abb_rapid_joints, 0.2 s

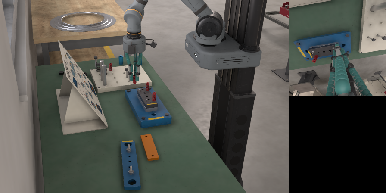R joints -66 90 34 120 -7 30 -70, 418 16 137, 0 0 -100, 62 -78 0, 15. Torso joints 852. Base. Camera 685 1518 879, -18 -86 -48, -98 20 1
MoveAbsJ [-66.4,89.9,34.1,120.2,-7.4,29.9,-69.7], vmax, fine, tool0;
g_MoveTo 14.7;
Set_torso [851.8];
Set_base [0.0,0.0,0.0];

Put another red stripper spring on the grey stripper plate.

MoveAbsJ [-73.4,88.8,32.9,123.3,-6.7,27.6,-59.7], vmax, fine, tool0;
g_MoveTo 10.0;
Set_torso [853.2];
